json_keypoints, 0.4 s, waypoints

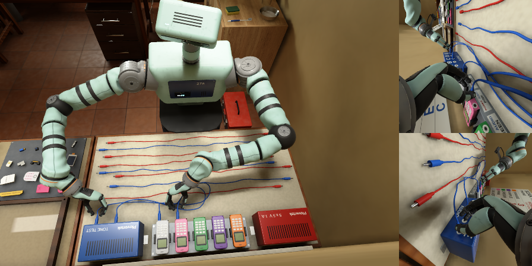R 549 -376 60, 64 0 -77, 0 100 0, 19, tips 13 23 104, 20 55 105, 5 55 105. L 549 -81 60, 64 0 -77, 0 100 0, 20, tips 13 -24 104, 20 -56 105, 5 -56 105. Base. Camera 725 -45 892, -51 7 -86, 8 100 4
{"right": {"points": [472.0, -375.6, 151.7, 548.9, -395.2, 59.6, 549.0, -356.3, 59.6], "thumb": [12.7, 23.5, 104.3], "index": [20.2, 54.9, 105.3], "middle": [5.4, 55.0, 105.0]}, "left": {"points": [472.0, -81.0, 152.4, 548.8, -60.7, 60.3, 548.9, -100.3, 60.1], "thumb": [12.6, -23.7, 104.4], "index": [19.9, -55.9, 105.4], "middle": [5.2, -55.8, 105.1]}, "base": [0.0, 0.0, 0.000]}

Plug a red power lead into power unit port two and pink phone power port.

{"right": {"points": [488.1, -376.3, 197.9, 537.0, -397.4, 88.7, 539.0, -358.5, 89.0], "thumb": [12.5, 22.7, 104.2], "index": [20.2, 55.4, 105.3], "middle": [5.5, 54.7, 105.2]}, "left": {"points": [487.6, -56.8, 199.3, 536.6, -36.2, 90.0, 538.4, -74.5, 90.3], "thumb": [12.7, -24.2, 104.3], "index": [20.0, -55.4, 105.4], "middle": [4.9, -55.2, 105.1]}, "base": [-0.2, 0.0, 0.000]}
